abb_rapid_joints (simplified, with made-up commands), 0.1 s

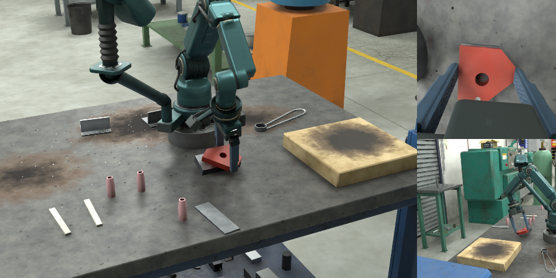R joints 46 32 106 11 64 -96, 140 -144 844, -12 37 -92, 66 -66 -35, 69. Camera 553 -1313 1466, -33 84 -42, 93 36 -2
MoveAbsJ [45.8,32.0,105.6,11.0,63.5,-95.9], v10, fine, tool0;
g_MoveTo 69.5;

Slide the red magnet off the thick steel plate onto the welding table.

MoveAbsJ [45.5,33.9,104.6,11.1,61.2,-96.0], v80, fine, tool0;
g_MoveTo 59.4;
